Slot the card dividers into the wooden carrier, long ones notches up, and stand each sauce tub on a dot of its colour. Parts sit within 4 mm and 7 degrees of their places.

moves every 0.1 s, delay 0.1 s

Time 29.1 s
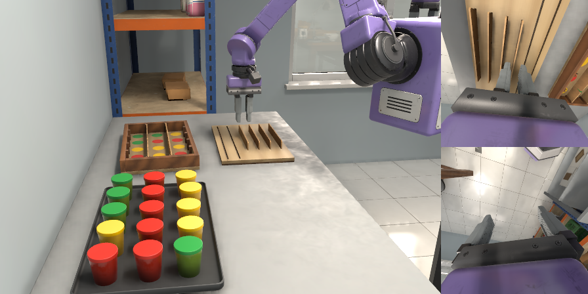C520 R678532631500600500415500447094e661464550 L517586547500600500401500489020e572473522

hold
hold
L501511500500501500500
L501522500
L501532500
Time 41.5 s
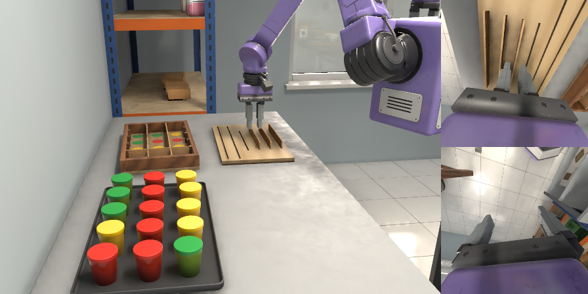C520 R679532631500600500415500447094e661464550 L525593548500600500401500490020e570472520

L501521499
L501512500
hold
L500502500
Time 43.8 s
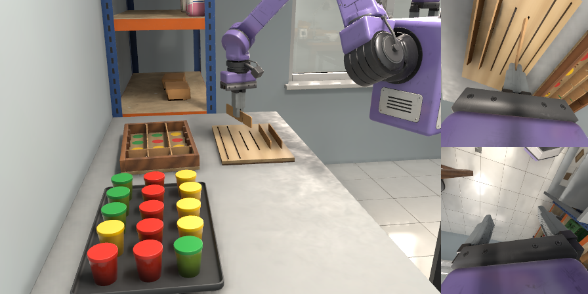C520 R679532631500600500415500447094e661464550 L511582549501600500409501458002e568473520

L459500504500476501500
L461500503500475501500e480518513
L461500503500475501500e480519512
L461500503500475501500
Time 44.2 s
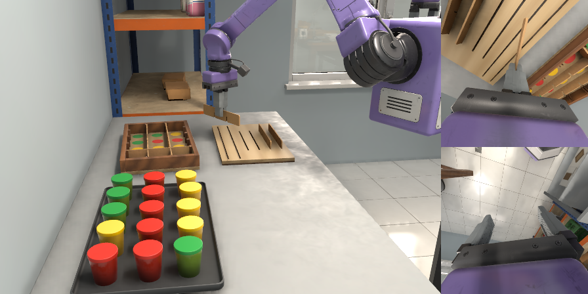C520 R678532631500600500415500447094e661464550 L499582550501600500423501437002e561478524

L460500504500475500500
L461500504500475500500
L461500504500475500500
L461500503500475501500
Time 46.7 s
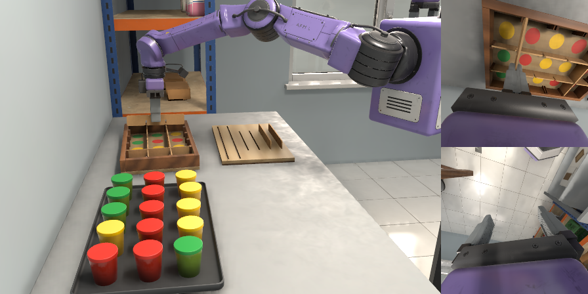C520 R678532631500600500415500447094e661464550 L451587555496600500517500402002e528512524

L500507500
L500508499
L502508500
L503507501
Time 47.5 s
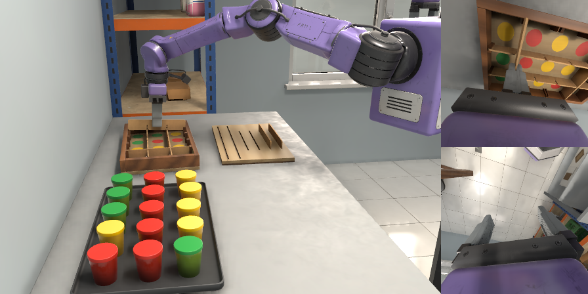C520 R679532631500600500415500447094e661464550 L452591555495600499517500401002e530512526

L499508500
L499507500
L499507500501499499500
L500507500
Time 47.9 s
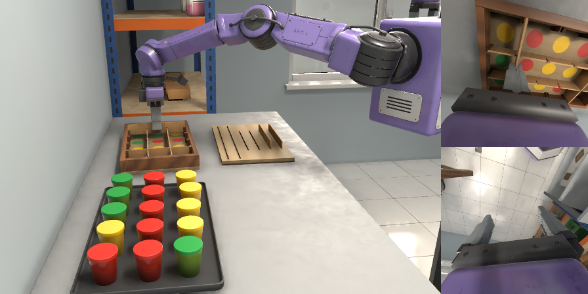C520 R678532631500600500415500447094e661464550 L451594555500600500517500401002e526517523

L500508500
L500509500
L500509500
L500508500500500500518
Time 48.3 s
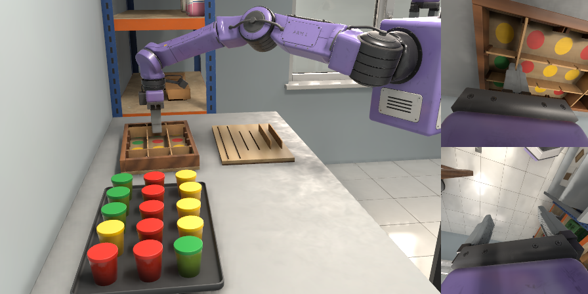C520 R678532631500600500415500447094e661464550 L451596555500600500517500402002e526519523

hold
L500503500
hold
hold
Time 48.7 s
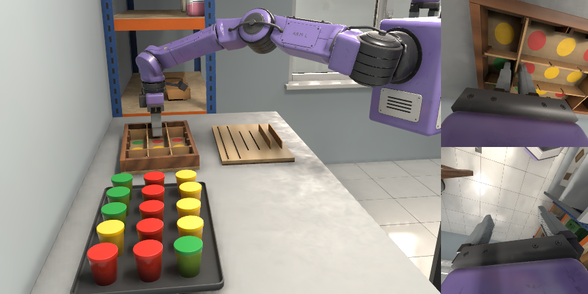C520 R678532631500600500415500447094e661464550 L451598555500600500517500402020e525520523

hold
hold
L500488500
L500476500
L501465500e506482503
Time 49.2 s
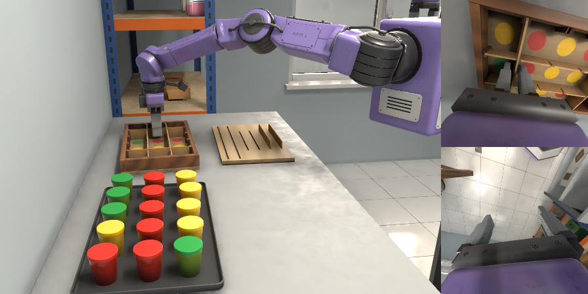C520 R678532631500600500415500447094e661464550 L451598555500600500517500402020e525520523

L504462500500501500500e508477502
L509467499499506500500e512474504
L516474499499512500500e516469506
L524482498500518500500e523465509
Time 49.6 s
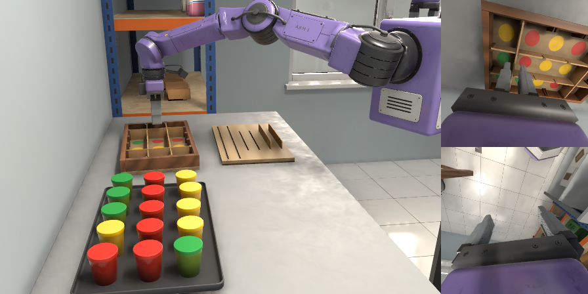C520 R679532631500600500415500447094e661464550 L452588555500600500517500401020e528513524

L532488498500522500500e529462511
L540492496500523500500
L545494496499523500500
L547497496499523500500
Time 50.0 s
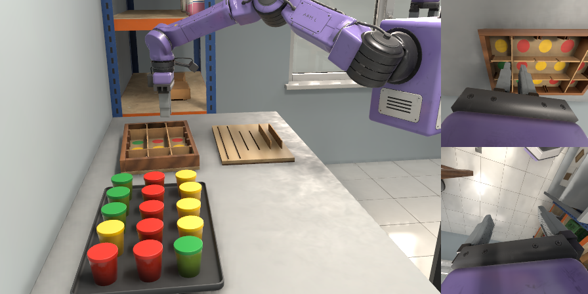C520 R678532631500600500415500447094e661464550 L459583554500600500499500400020e536502527

L546498496499524500500
L544499496500525499500
L544500496500525499500
L543500496500525499500
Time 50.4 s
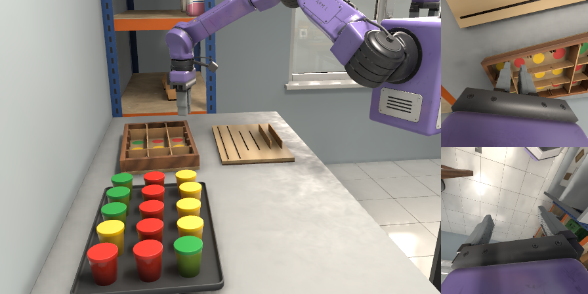C520 R679532631500600500415500447094e661464550 L475582553499600500471500404020e546491528

L543500496500525500500
L543500496499525500500
L543500497500524500500e529481496
L543500496499524499500e529482496
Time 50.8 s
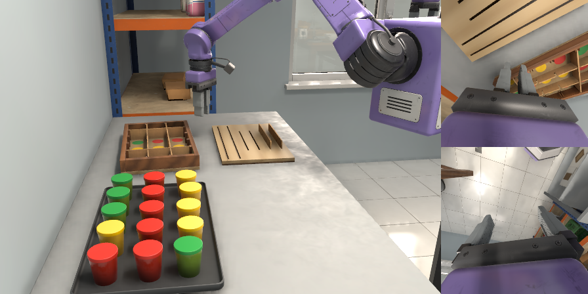C520 R678532631500600500415500447094e661464550 L488582552500600500446500416020e555483527

L543500497500524499500
L543500496500525499500
L542500497500525500500
L543499496500525500500
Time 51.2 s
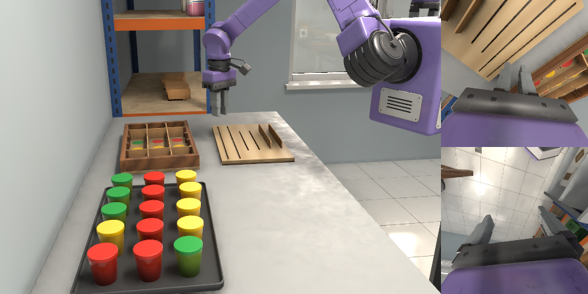C520 R679532631500600500415500447094e661464550 L501582551500600500427500432020e564478525

L543499496500524500500
L547500496499524499500
L550501496499523499500e522484481
L549502496500523499500e520485480
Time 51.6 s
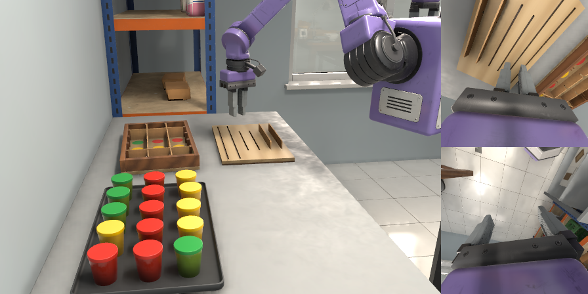C520 R679532631500600500415500447094e661464550 L514582550499600500411500454020e572473521

L546503496500523500500e517486480
L537505497500523500500e511490485
L527507498500521500500e505494490
L516510499500515499500e499498497
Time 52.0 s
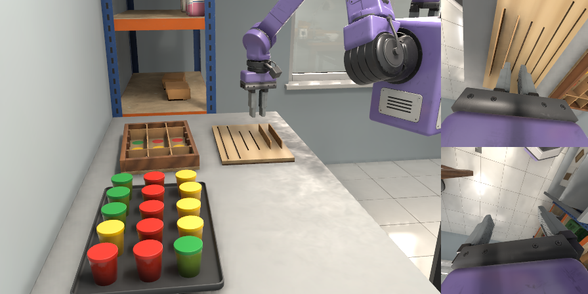C520 R679532631500600500415500447094e661464550 L529583549499600500403499477020e578468516

L508512499e496501502
Le496502503
L501506500500501500500
L501502500
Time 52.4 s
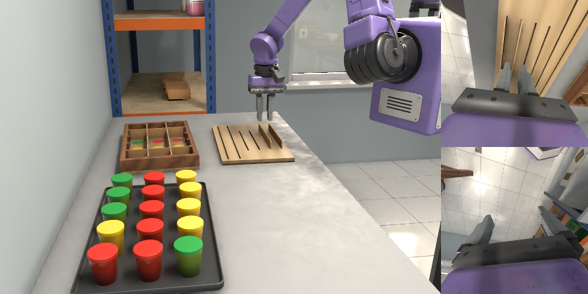C520 R678532631500600500415500447094e661464550 L533586548500600500401500490020e577468515

hold
hold
hold
L500511500
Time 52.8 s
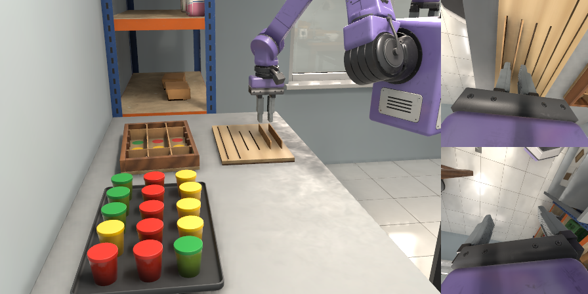C520 R679532631500600500415500447094e661464550 L533586548500600500401500490020e577468516

L500521500
L500531500
L500533500
L500529499
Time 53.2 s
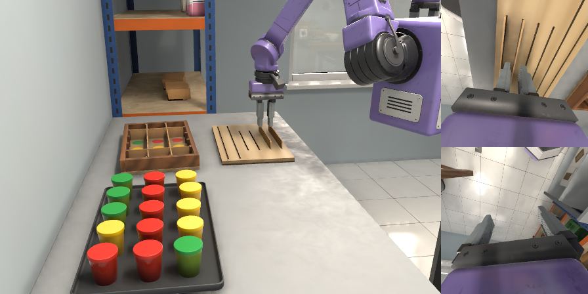C520 R679532631500600500415500447094e661464550 L533590548500600500401500490020e575470518

L500521499
L501512499500500500500
L501506500
hold
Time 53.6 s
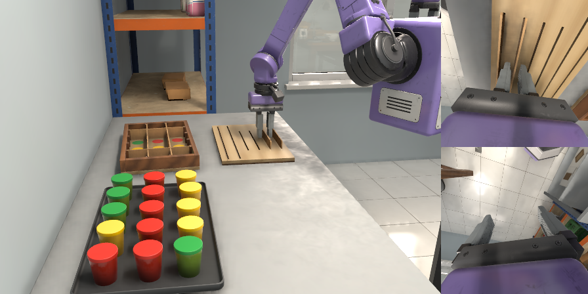C520 R678532631500600500415500447094e661464550 L533599548500600500401500490020e570473522

L500501500500500500480
hold
hold
hold
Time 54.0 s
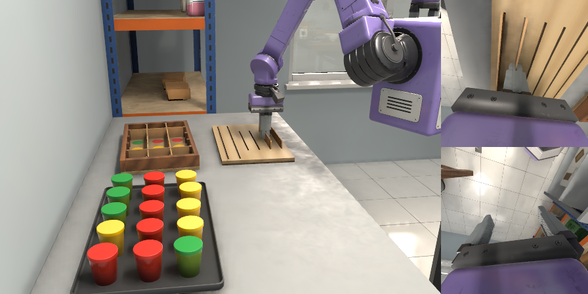C520 R679532631500600500415500447094e661464550 L533599548500600500401500490002e569474522

hold
hold
L500488500
L500475500
L500463500
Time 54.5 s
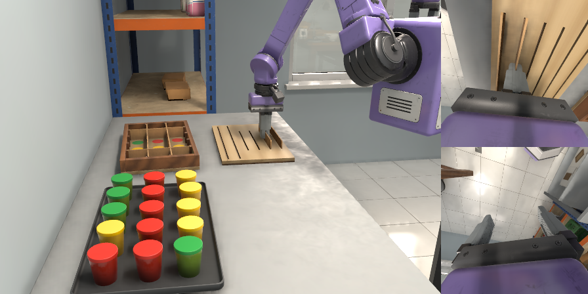C520 R678532631500600500415500447094e661464550 L533598548500600500401500490002e570473522

L499460499500499500500
L494465498500495500500
L488473497500490499500
L479482494500484499500
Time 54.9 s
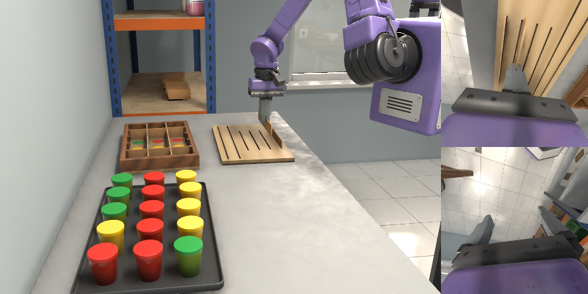C520 R679532631500600500415500447094e661464550 L532587548500600500401500488002e576469516

L472488492500480500500e497502503
L464492489499477500500
L458495487499476500500
L455497487500476500500
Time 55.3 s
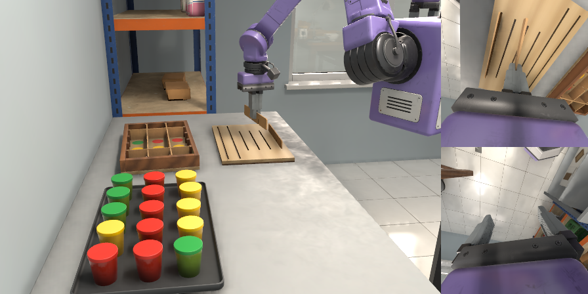C520 R679532631500600500415500447094e661464550 L524583546500600500405500467002e575468515

L456499487500476500500
L457500487500476501500
L459500487500476501500
L459500487500475501500
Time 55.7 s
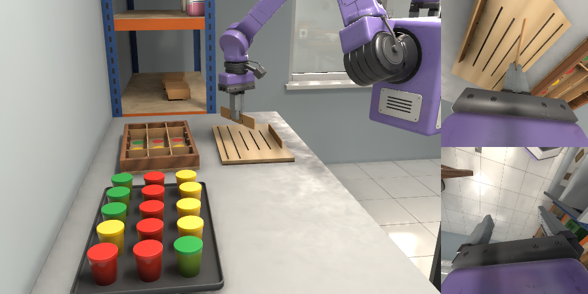C520 R678532631500600500415500447094e661464550 L510582542501600500417501444002e568471517

L460500487500475501500
L459500487500475500500e478514508
L459500488500475500500e478514508
L459500488500475500500
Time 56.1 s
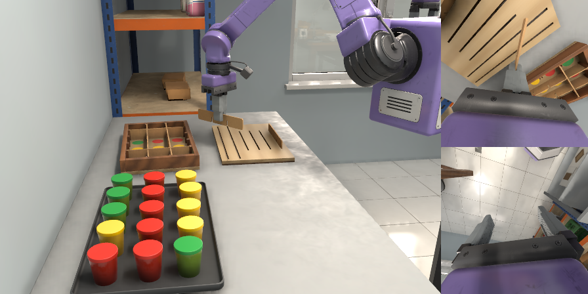C520 R679532631500600500415500447094e661464550 L498582538501600500435501424002e561474519

L460500488500475501500
L460500488499475501500
L460500488500475501500
L459500488500475500500
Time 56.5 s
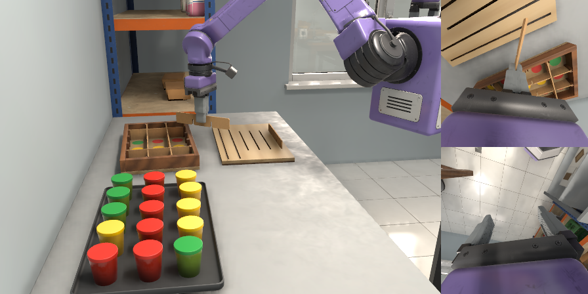C520 R679532631500600500415500447094e661464550 L485582534501600500457500410002e553479521

L459500487500476500500
L455500486500476500500
L452501485500477501500
L452502485500477501500
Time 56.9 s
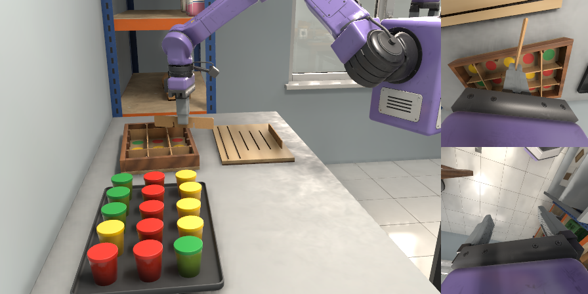C520 R679532631500600500415500447094e661464550 L472582531501600500482500402002e545484520

L456503486500476501500
L465505489500477501500
L474507492500479501500
L485510495500485500500
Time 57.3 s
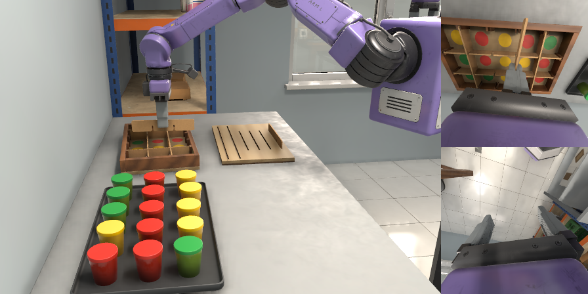C520 R678532631500600500415500447094e661464550 L460583527501600500504500400002e535492518

L492511498500491500500e493513503
L497509499
hold
hold
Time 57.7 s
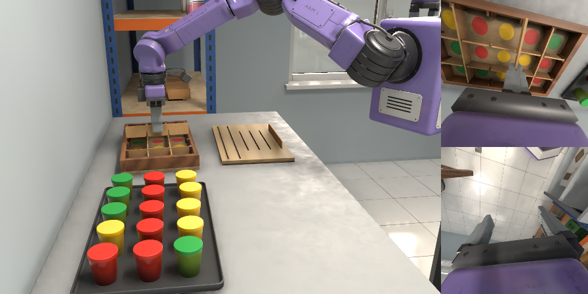C520 R678532631500600500415500447094e661464550 L456586526500600500517500401002e532496518

hold
hold
L500501500499500503500
L499502500498500507500
L499504500498501508500
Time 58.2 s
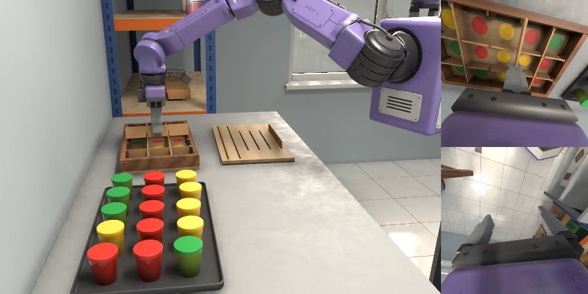C520 R679532631500600500415500447094e661464550 L456587526500600500517500402002e532496518

L499505500
L500506500
L500508500
L501508500
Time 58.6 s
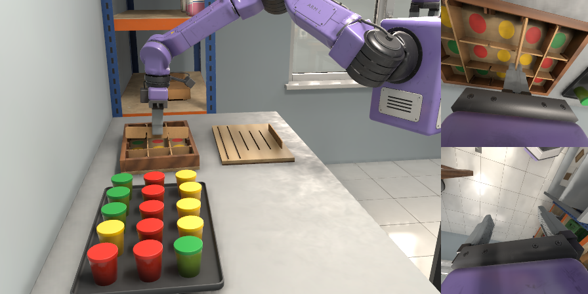C520 R679532631500600500415500447094e661464550 L456588526493600499517500401002e534496521

L503508501
L504507501
L503506501501500498500
L501507500501500496500
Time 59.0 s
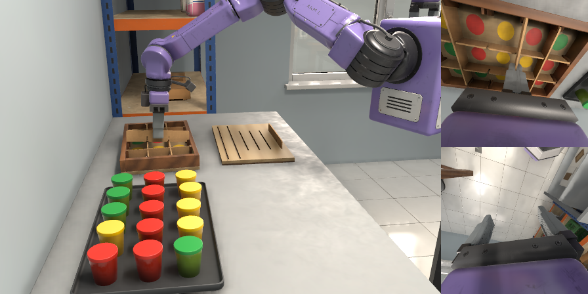C520 R678532631500600500415500447094e661464550 L456590526493600498516500401002e534496521

L500508500501499494500
L499508500501500494500
L499508500
L499508500
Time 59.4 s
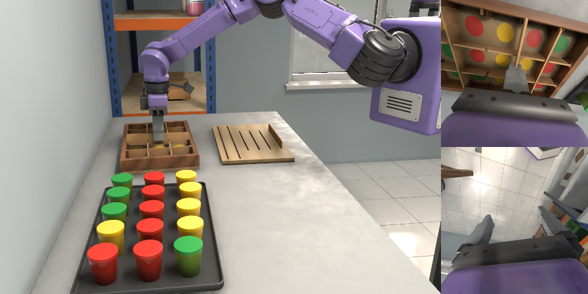C520 R678532631500600500415500447094e661464550 L456593526498600499517500401002e532499520

L500507500
L500507500
L500508500
L500508500
